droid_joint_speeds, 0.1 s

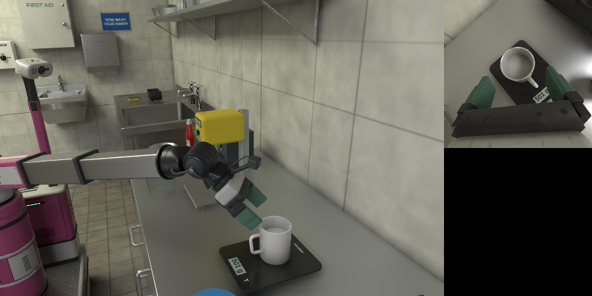R joints -42 102 269 286 12 -57 163, 807 832 145, 40 61 -68, 83 -55 0, 94. Camera 1420 533 561, -89 31 -35, 34 94 -3

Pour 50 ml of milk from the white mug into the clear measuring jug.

[0.00, -0.03, 0.006, 0.006, 0.00, 0.03, 0.00, 0.00]
